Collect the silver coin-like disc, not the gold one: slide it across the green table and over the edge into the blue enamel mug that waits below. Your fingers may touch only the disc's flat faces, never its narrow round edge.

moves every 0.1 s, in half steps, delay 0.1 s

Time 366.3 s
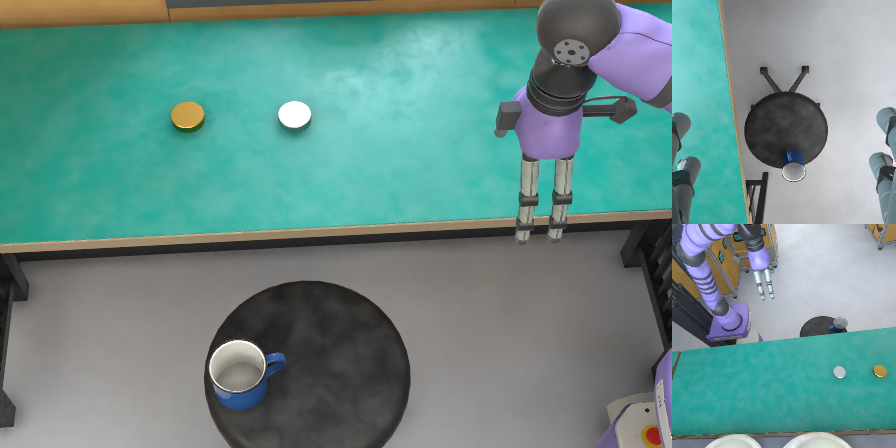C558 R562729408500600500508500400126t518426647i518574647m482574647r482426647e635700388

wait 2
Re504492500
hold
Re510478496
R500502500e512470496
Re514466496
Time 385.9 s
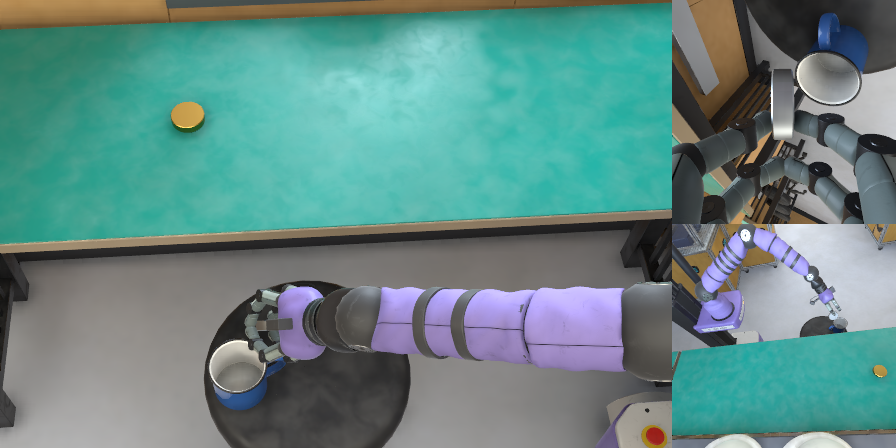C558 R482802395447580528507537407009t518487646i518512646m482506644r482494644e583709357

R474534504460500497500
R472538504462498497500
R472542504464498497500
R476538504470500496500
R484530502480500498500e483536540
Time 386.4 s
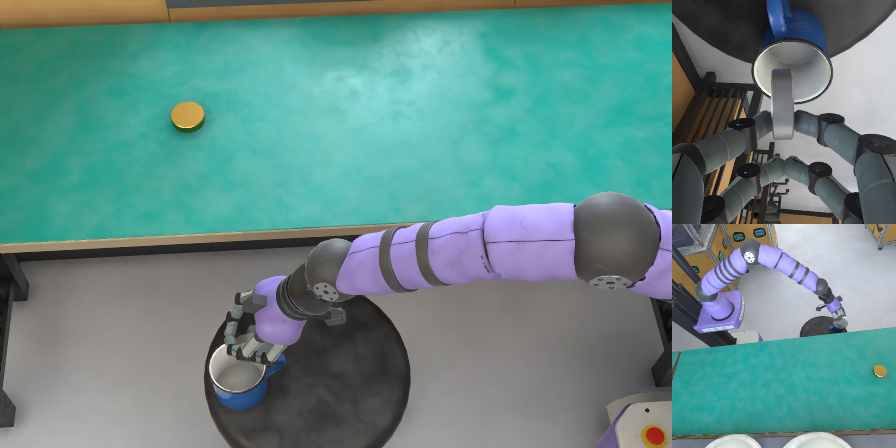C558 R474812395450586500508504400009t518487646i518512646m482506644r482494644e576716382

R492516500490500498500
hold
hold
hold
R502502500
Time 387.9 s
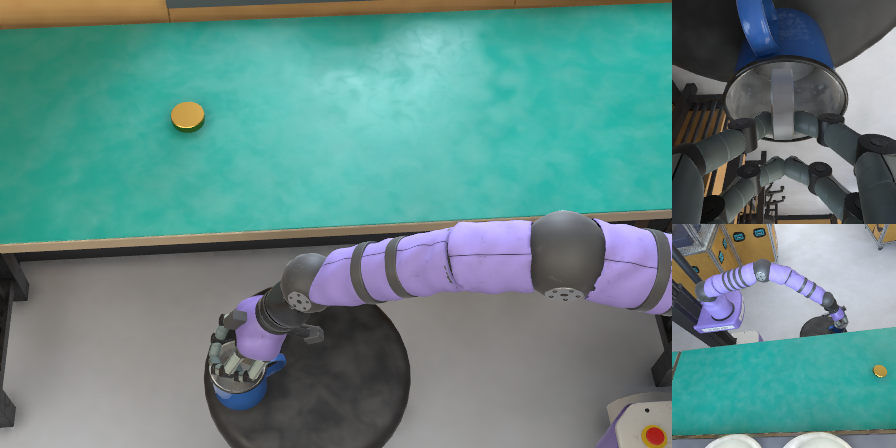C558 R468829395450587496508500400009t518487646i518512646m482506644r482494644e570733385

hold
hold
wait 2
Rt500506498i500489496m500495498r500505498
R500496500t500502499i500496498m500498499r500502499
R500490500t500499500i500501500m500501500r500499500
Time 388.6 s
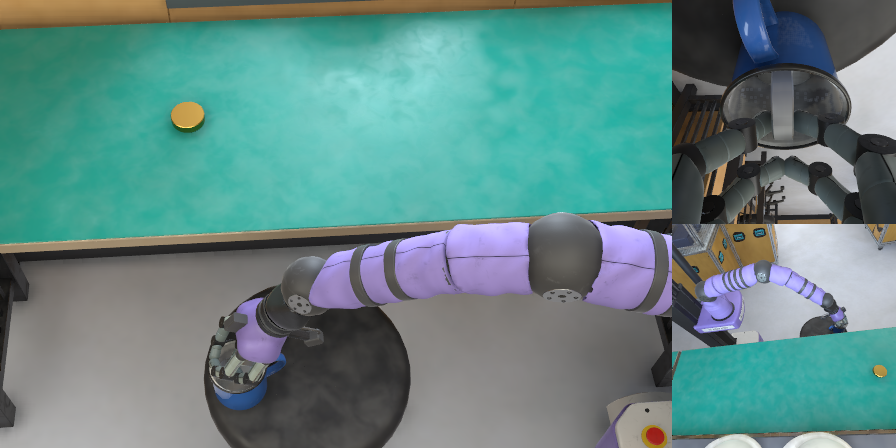C558 R468829395450587496508500400010t518487646i518512646m482506644r482494644e570733385

R500484500t500499500m500501500r500499500
R502476500t500499500i500502500m500502500r500498500
R506464500t500498500i500502500m500502500r500498500
R514442500t500494500i500506500m500509501r500491501
R524426502t500488500i500512500m500516502r500484502
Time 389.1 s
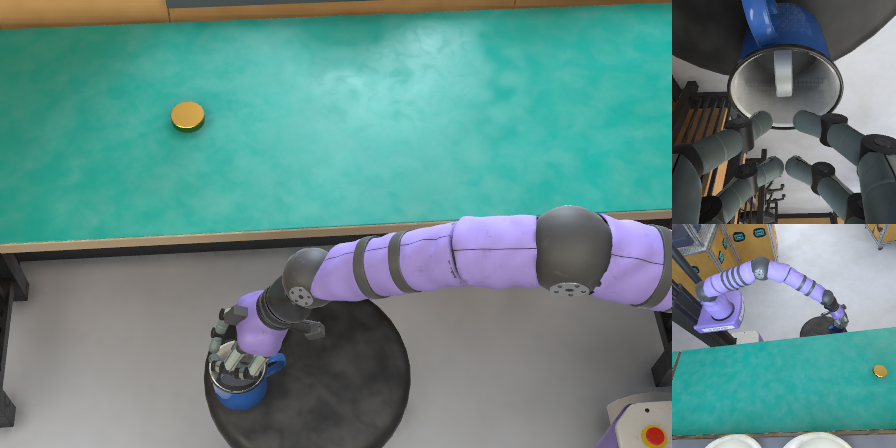C558 R470821395450587496508500400017t518483646i518516646m482510644r482490644e572726384

R538422503t500484500i500516500m500521502r500479502
R546428503t500482500i500519500m500522501r500478501
R538444503t500486500i500516500m500518501r500482501
R524464502e520464494
R512484502m500506500r500494500e510484494
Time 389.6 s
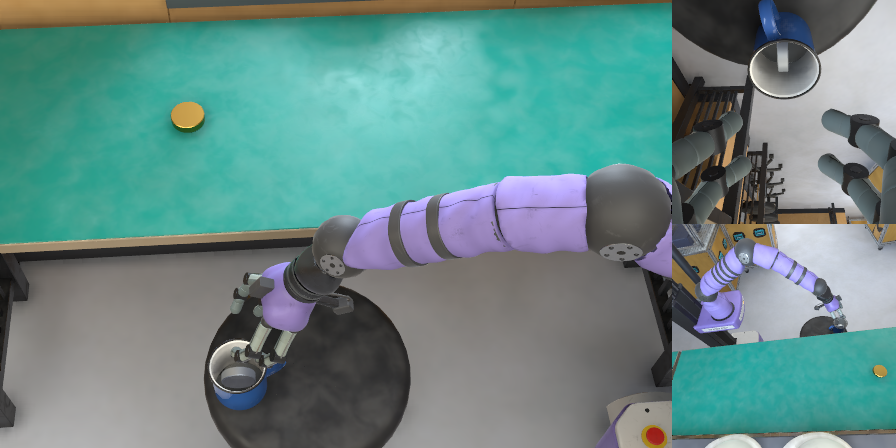C558 R479804395450587496508500400061t518461646i518538646m482537647r482463647e581708384

Rm500503500r500497500e502496496
hold
hold
hold
hold
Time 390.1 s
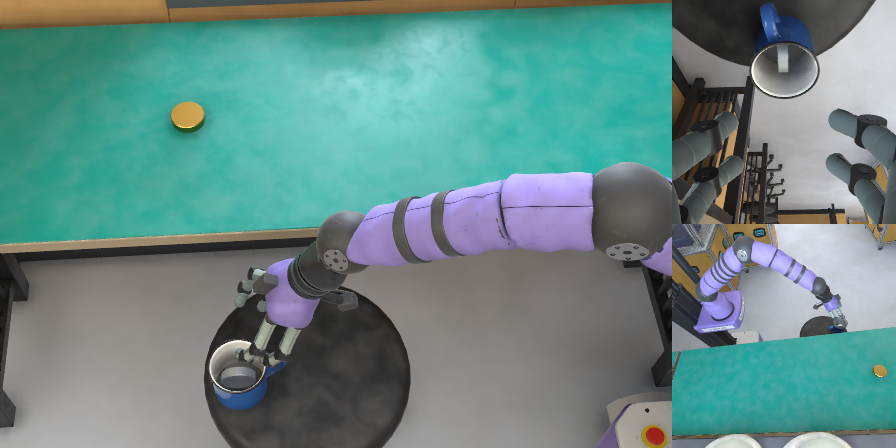C558 R480803395450587496508500400064t518460646i518539646m482540647r482460647e581707383

hold
hold
hold
hold
hold
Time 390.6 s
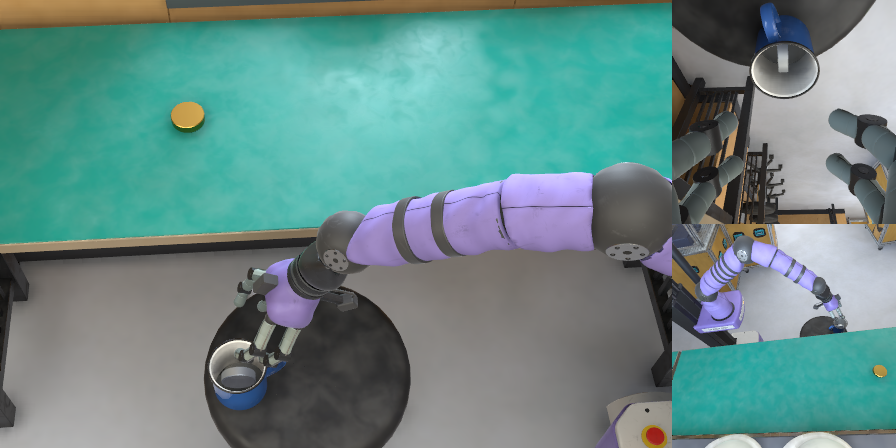C558 R480803395450587496508500400064t518460646i518540646m482540647r482460647e581707383

hold
hold
hold
hold
hold
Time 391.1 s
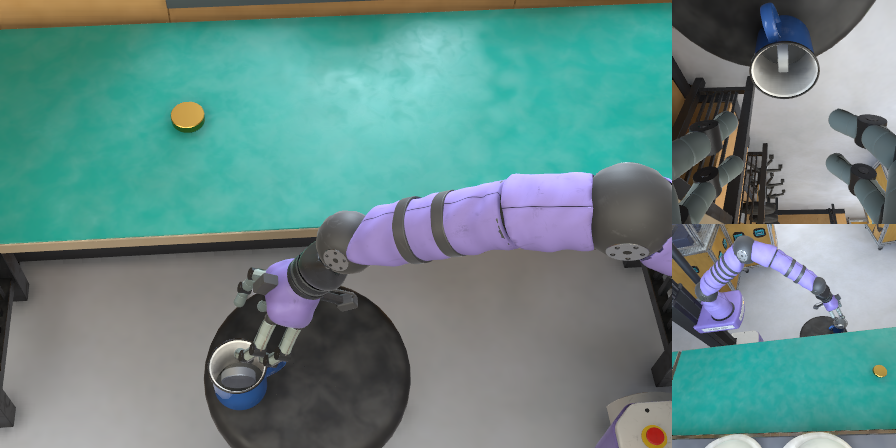C558 R480803395450587496508500400064t518460646i518540646m482540647r482460647e581707383

done
